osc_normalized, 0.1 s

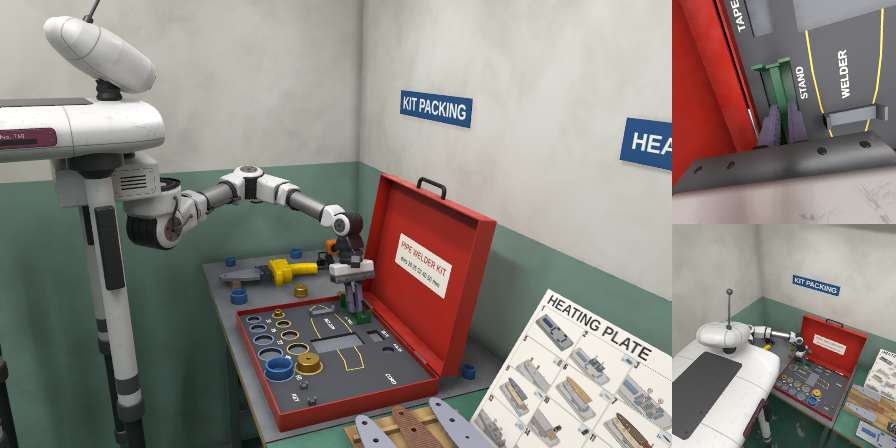R 690 -205 45, -4 -26 -96, -98 18 -1, 11. Base. Camera -6 -1250 676, 49 82 -30, 86 -51 1

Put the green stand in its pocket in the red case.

[0.000, 0.000, 0.000, 0.009, -0.004, 0.000, 0.07, 0.000, 0.000, 0.000]
